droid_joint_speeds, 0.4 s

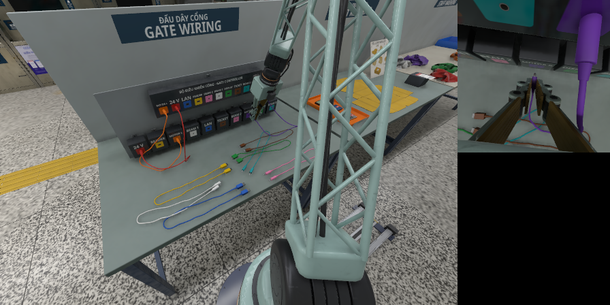R joints 32 31 111 22 25 -52, 723 -367 89, 29 1 -96, 2 -100 0, 10. Torso joints 18. Base. Head -29 44. Camera 52 170 630, 62 -35 -70, -48 -88 0

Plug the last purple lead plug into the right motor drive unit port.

[0.00, 0.01, 0.00, 0.00, -0.01, 0.00, 1.00, 0.000, 0.000, 0.000, 0.000, 0.00, 0.00]
